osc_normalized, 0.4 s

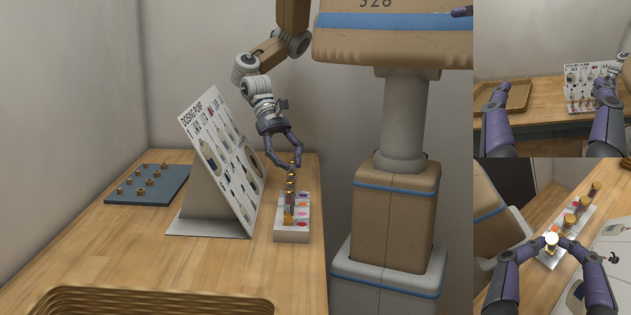R 124 -235 971, 43 59 -68, 81 -59 0, 15, tips 0 -16 146, 0 15 146. L 310 131 1329, 29 -95 -15, -96 -29 -3, 126, tips 0 75 146, 0 -74 147. Base. Camera 1201 169 1354, -85 -43 -30, -45 89 -1

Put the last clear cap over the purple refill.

[0.002, -0.004, -0.062, 0.000, 0.000, 0.000, 0.99, 0.000, 0.000, 0.000, 0.000, 0.000, 0.000, 0.000, 0.000, 0.000, 0.000, 0.000, 0.000, -1.00, 0.000, 0.000, 0.000, 0.000, 0.000, 0.000, 0.000, 0.000, 0.000]
